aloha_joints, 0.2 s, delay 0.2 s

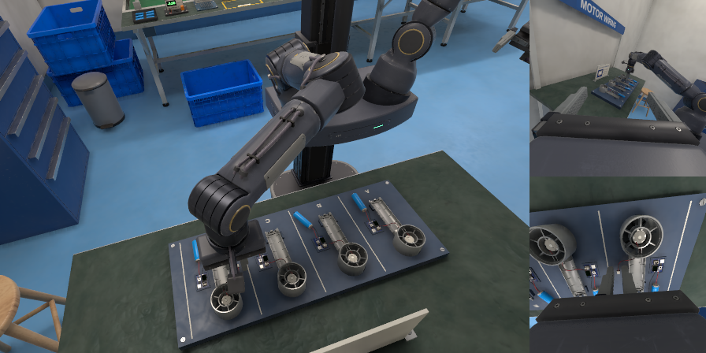R joints -2 70 -88 56 57 86 -55, 538 -481 24, -9 0 -100, 1 -100 -1, 14. L joints 40 6 0 118 64 88 56, 379 232 246, 41 -91 -7, -88 -42 21, 110. Torso joints 445. Base. Camera 832 -475 575, -67 15 -72, 28 96 -6
[0.703, 0.107, 0.003, 2.063, 1.122, 1.538, 0.986, 1.00, -0.041, 1.229, -1.535, 0.980, 0.997, 1.497, -0.969, 0.12, 0.445, 0.000, 0.000, 0.000]

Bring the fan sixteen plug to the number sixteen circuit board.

[0.703, 0.107, 0.003, 2.063, 1.122, 1.538, 0.986, 1.00, -0.034, 1.238, -1.526, 0.979, 1.000, 1.483, -0.967, 0.12, 0.445, 0.000, 0.000, 0.000]
